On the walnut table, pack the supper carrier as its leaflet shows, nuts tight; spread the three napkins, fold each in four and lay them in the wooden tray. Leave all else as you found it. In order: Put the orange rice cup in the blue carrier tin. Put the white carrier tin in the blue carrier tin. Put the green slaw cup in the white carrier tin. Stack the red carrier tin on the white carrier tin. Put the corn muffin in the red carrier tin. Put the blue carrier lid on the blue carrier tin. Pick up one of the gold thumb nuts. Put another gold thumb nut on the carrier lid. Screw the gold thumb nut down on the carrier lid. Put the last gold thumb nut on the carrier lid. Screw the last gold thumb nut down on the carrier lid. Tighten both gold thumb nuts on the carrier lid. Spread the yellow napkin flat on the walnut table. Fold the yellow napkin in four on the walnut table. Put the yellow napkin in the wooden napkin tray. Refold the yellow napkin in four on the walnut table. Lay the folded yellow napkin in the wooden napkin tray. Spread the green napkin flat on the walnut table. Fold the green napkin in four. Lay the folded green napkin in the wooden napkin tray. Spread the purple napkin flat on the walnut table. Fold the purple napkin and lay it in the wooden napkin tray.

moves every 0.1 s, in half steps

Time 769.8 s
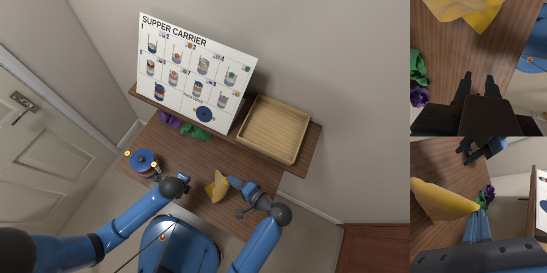C567 R529697289440553560462415538002e520685190 L483728288513597523455526414030e413685227

R504438495505506504500
R504438497506506505500
R504440497506506505500
R504440495505506504500
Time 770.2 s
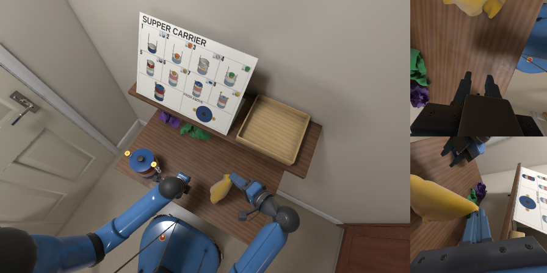C567 R530686289441549564466413536002e521685190 L483728288513597523455526414030e413685227

R504438495505506504500
R504438495505506504500
R504440495505506504500
R505442498506506505500
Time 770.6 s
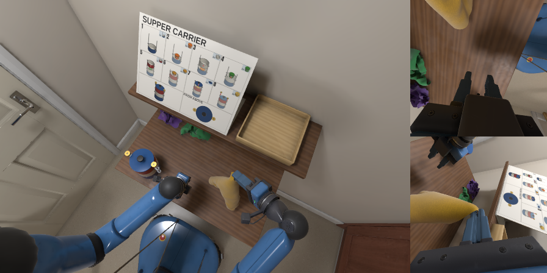C567 R531670288443545569471411534002e522684192 L483728288513597523455526414030e413685227

R504450497505504504500
R504462497503504504500
R501474498
R501484498502502501500
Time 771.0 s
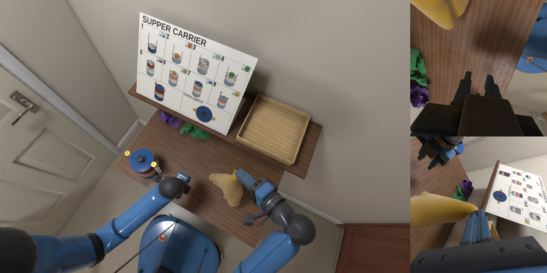C567 R532662287444542572475409533002e524684194 L483728288513597523455526414030e413685227

R500492500
hold
hold
hold
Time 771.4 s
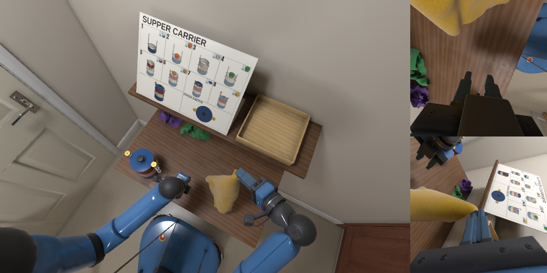C567 R532661287445541572475409533002e524684194 L483728288513597523455526414030e413685227

hold
hold
hold
hold
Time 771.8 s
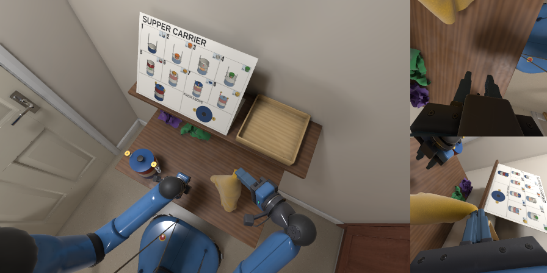C567 R532661287445541572475409533002e524684194 L483728288513597523455526414030e413685227

hold
hold
hold
hold
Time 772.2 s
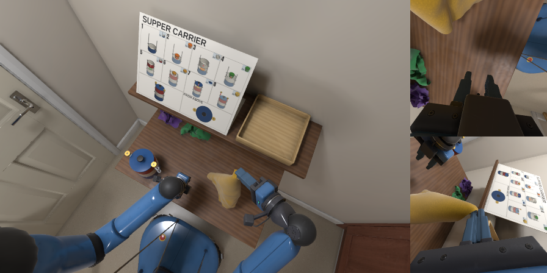C567 R532661287445541572475409533002e524684194 L483728288513597523455526414030e413685227

hold
hold
hold
hold
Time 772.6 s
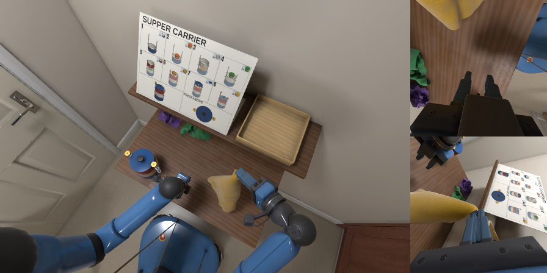C567 R532661287445541572475409533002e524684194 L483728288513597523455526414030e413685227

hold
hold
hold
hold
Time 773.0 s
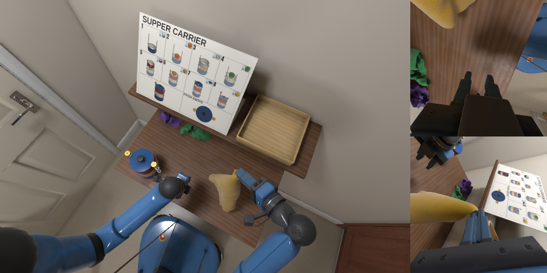C567 R532661287445541572475409533002e524684194 L483728288513597523455526414030e413685227

hold
hold
hold
hold
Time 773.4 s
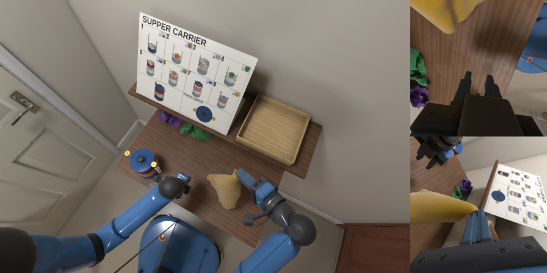C567 R532661287445541572475409533002e524684194 L483728288513597523455526414030e413685227

hold
hold
hold
hold
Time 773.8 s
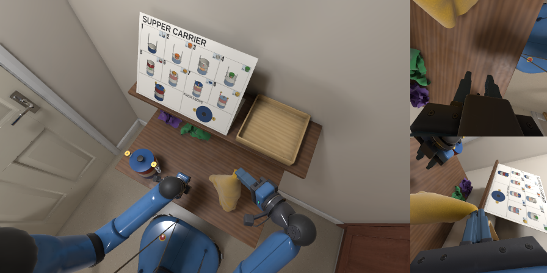C567 R532661287445541572475409533002e524684194 L483728288513597523455526414030e413685227

hold
hold
hold
hold
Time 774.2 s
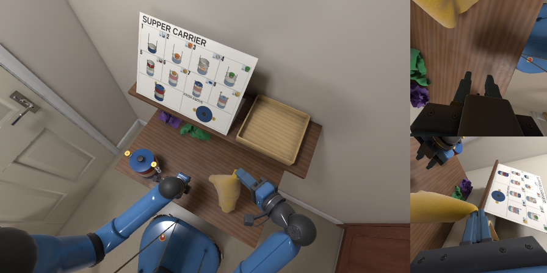C567 R532661287445541572475409533002e524684194 L483728288513597523455526414030e413685227

hold
hold
hold
hold
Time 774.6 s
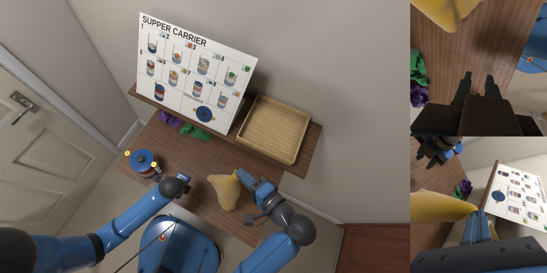C567 R532661287445541572475409533002e524684194 L483728288513597523455526414030e413685227

hold
hold
hold
hold
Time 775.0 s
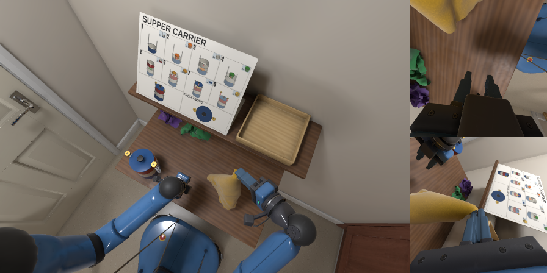C567 R532661287445541572475409533002e524684194 L483728288513597523455526414030e413685227

hold
hold
hold
hold
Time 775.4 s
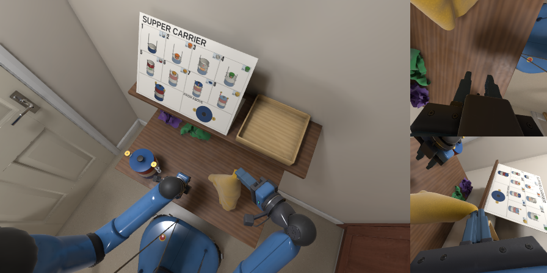C567 R532661287445541572475409533002e524684194 L483728288513597523455526414030e413685227

hold
hold
hold
hold
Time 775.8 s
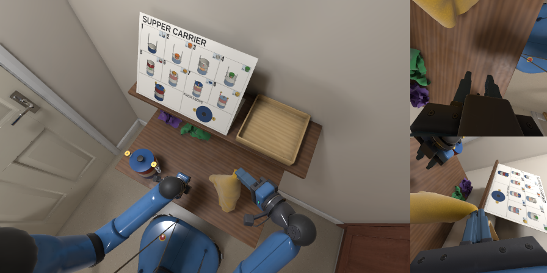C567 R532661287445541572475409533002e524684194 L483728288513597523455526414030e413685227

hold
hold
L501498498
R501498498502498496500 L501498498499498497500
R501498498506496492500 L503498499496498494500
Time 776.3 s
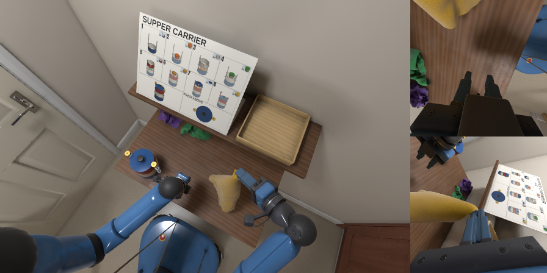C567 R532661287445542572472409531002e524684194 L483728288514596522456526414030e413685227

R503500499509496486500 L507496499495498491500
R504500497509494480500 L510494498494496489500
R504500497511492476500 L510494498492496485503
R503500499511492476500 L510492498490496484500
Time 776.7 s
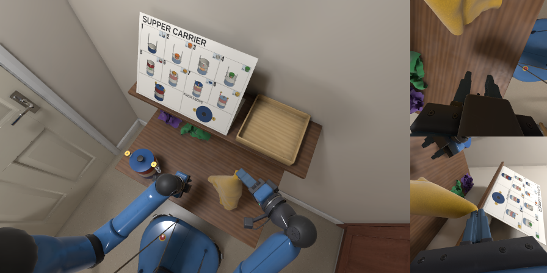C567 R533661287447544573460412524002e524684194 L485727288521596518460526412030e413685226

R503500499514492475500 L510492498490494484500
R504500497515492474500 L510492498492494483500
R504500497513492473500 L510492498492496483500
R504500497512490475500 L512492497492496485500
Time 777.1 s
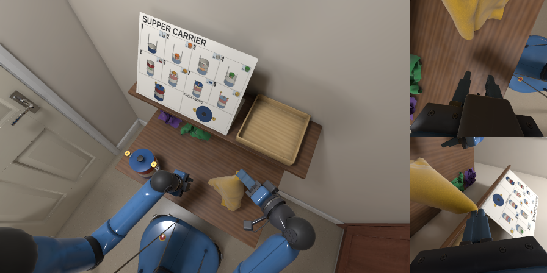C567 R533661286452547574440421511002e524684193 L488725287534593512468524408033e412685225

R504500497514490475500 L512492499490496484500
R504500497514492475500 L512492499491496482500
R504500497512492475500 L512492499492494483500
R504498497512492475500 L512490499492494483500
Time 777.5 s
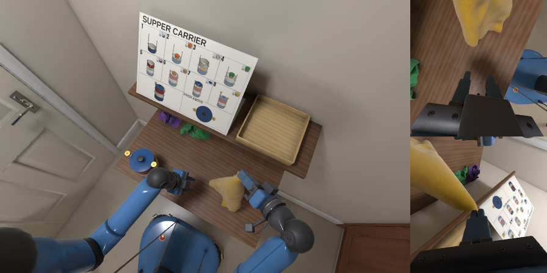C567 R534661286456548576425434499002e523684193 L490724287545589508474521406033e412685224

R504498497512492475500 L510492498490496484503
R504500497513492473500 L510492498490496484500
R504500497515492474500 L510490498491496482500
R505498498514492475500 L510490498492496483500
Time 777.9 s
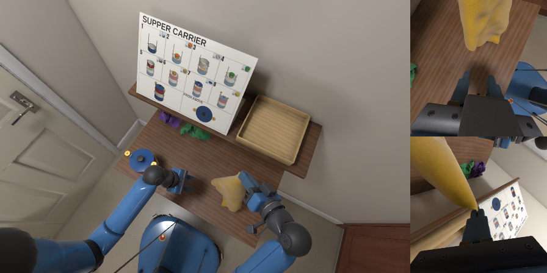C567 R535661285461548578414450488002e522685191 L493722287556583503480517404036e412685222

R504498497512492475500 L512492499492494483500
R503500499512490475500 L512492499490494484500
R503500499512490475500 L510490498490496484500
R505498498513492473500 L511488501492496483500
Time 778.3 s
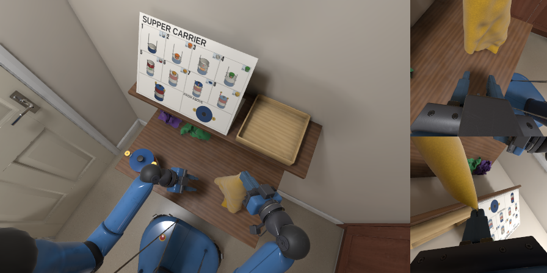C567 R536661285465548580407470478002e521685190 L495720286566575500485512402036e412685221

R504498497513492473500 L511490501492496483503
R503500499508490473500 L510490498492496483500
R501500498506490474500 L510490498492494485500
R502500496506490474500 L509490500490494484500
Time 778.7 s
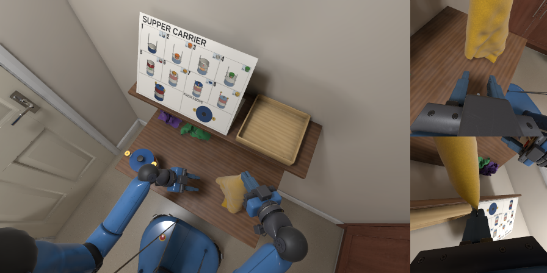C567 R537661284469550581405491469002e520685189 L497717286574567498490508401039e412684220

R504500497506490472500 L510490498491496482500
R503500499506488472500 L510490498492496483500
R503500499506490472500 L509490500492496485500
R504498497506490472500 L507492499493496488500
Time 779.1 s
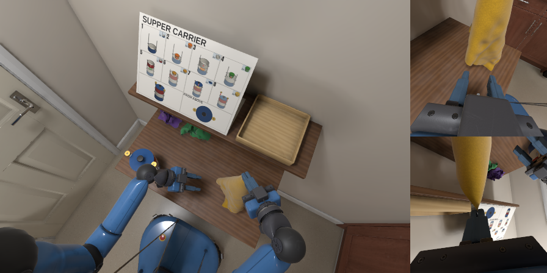C567 R537661284473552581408513462002e519685189 L499715286582557496494502400039e412684219

R504500497506490472500 L506494501494496489500
R503500499506490474500 L504496500497498492500
R503500499504490473500
R503498499505490471500 L500498500498500499500
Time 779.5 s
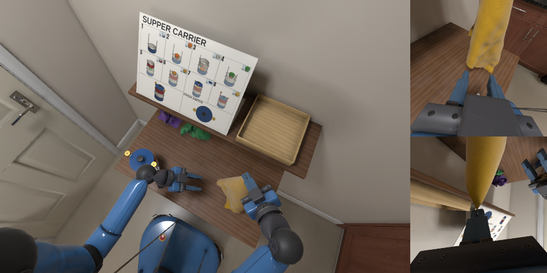C567 R538661284478554581417533456002e519685188 L500715286585553496495500400039e412684219

R504498497506490472500
R504500497506490474500
R503500499506490472500
R503498499506490472500
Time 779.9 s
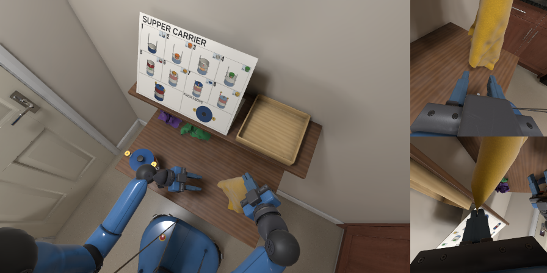C567 R539661284482554582428549452002e518685187 L500715286585553496495499400039e412684219

R504498497506490472500
R504500497506490474500
R503500499505490476500
R501498498504492478500
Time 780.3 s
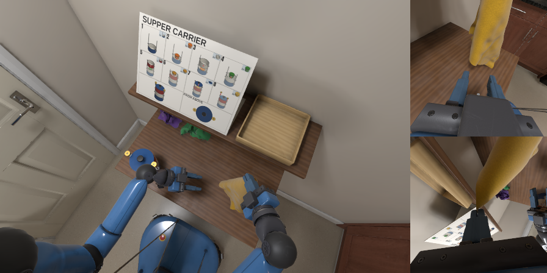C567 R539661283487554583443565449002e517685186 L500715286585553496495500400039e412684219

R501498498504494482500
R500498500503496488500
R500500500501498494500
hold
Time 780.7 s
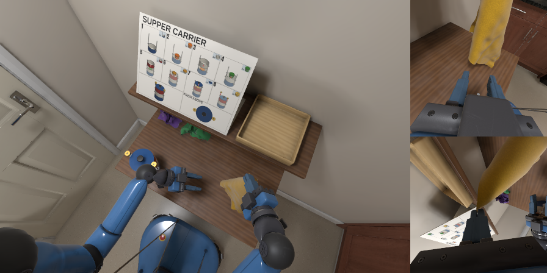C567 R539661283489553584451571449002e516685185 L500715286585553496495500400039e412684219

hold
hold
hold
hold
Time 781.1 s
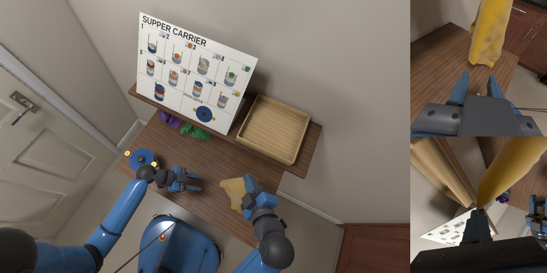C567 R540661283489553584451571449002e516685185 L500715286585553496495500400039e412684219

hold
hold
hold
hold
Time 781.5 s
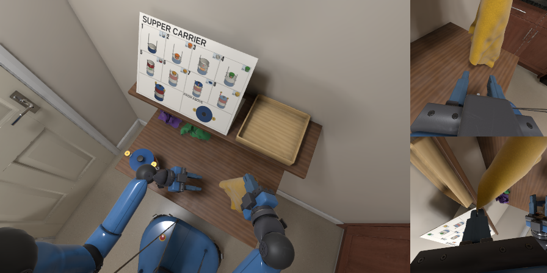C567 R539661283489553584451571449002e516685185 L500715286585553496495500400039e412684219

hold
hold
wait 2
R500496500
R500492500
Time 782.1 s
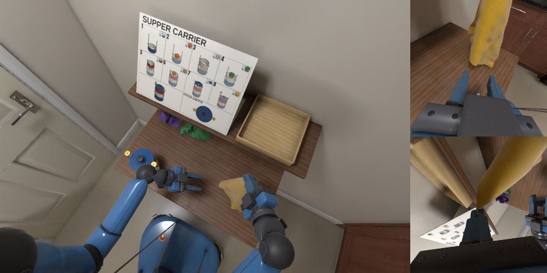C567 R540661283489553584451571449002e516685185 L500715286585553496495500400039e412684219

R500488500
R500484500
R500480500
R500480500
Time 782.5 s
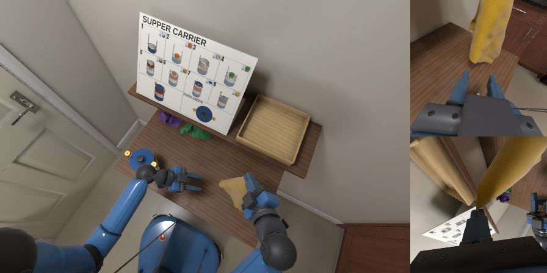C567 R540657283489553584451571449002e518685188 L500715286585553496495500400039e412684219

R500482500500498500500
R500482500
R502486501
R501492503
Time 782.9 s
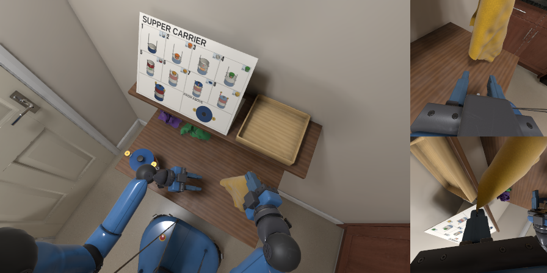C567 R540654283489553584452571448002e520685191 L500715286585553496495500400039e412684219

hold
hold
hold
hold
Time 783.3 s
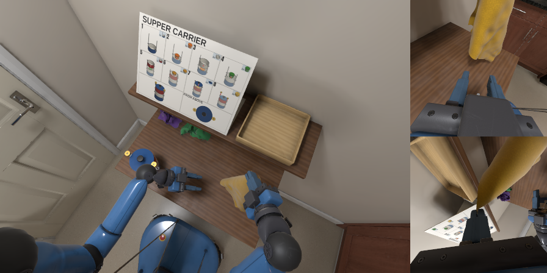C567 R540653283489553584452571448002e521685192 L500715286585553496495500400039e412684219

hold
hold
hold
hold
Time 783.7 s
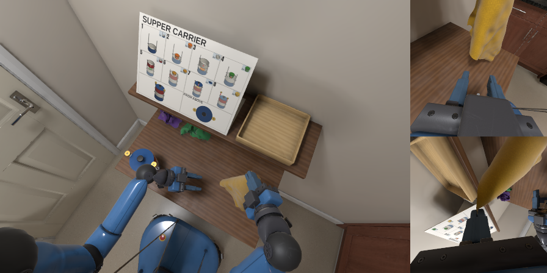C567 R540654283489553584452571448002e521685192 L500715286585553496495500400039e412684219

hold
hold
hold
hold
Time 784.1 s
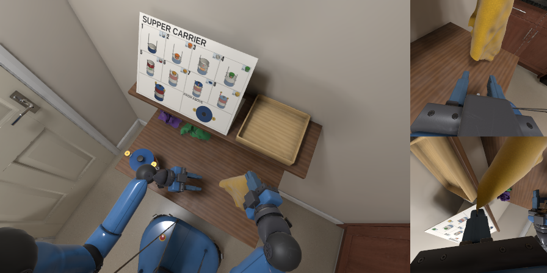C567 R540654283489553584452571448002e521685192 L500715286585553496495500400039e412684219

hold
R499498497 L500498500501500498500
R497498496502496501500 L501498503501502498500
R495498497502492501500 L500498504499506497500
R495500497502490501500 L501498507499510497500
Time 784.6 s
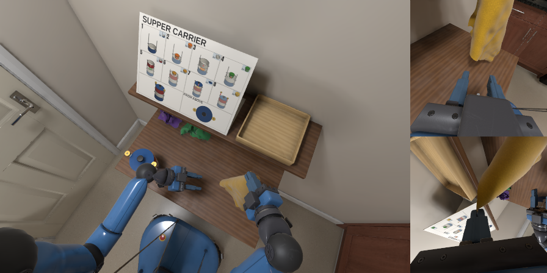C567 R539653283486553584453571448002e521685191 L500714287585552494493500400039e413684220

R493500497504488502500 L502498510499512497500
R491502496504484502500 L501496512500516496500
R489500495504482502500 L501496512498518495500
R489500495504482502500 L501496512498516495500
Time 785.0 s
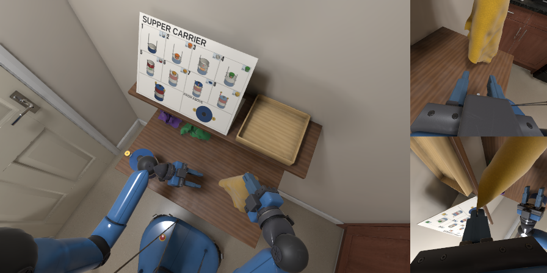C567 R537653282476550583458572444002e521685191 L501714289586549484482499402039e416685226

R489500495505482504500 L501496512498516495500
R489500495505480504500 L501496512498516495500
R489500495504480502500 L500498513500516496500
R489500495504482502500 L500496513500518496500
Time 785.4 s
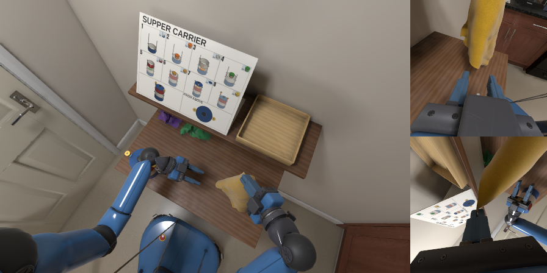C567 R535654281463547580465573441002e522684191 L501713292585545473470499405039e420685234

R490500493503482504500 L500494513498518495500
R490500493505482504500 L500496513498516495500
R489500495505480503500 L501498512498516495500
R490500493504480502500 L504498511497516496500
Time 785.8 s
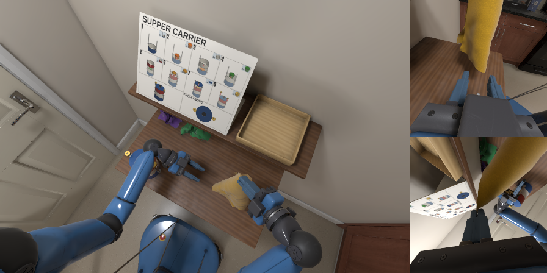C567 R532654280451543575472574439002e524684192 L501713295583541461458500409039e423684243

R492500494504482502500 L504500511499516497500
R490502493503482504500 L505500509499516497500
R490502493503482504500 L507502508499516497500
R490500493505482503500 L507502508499516497500
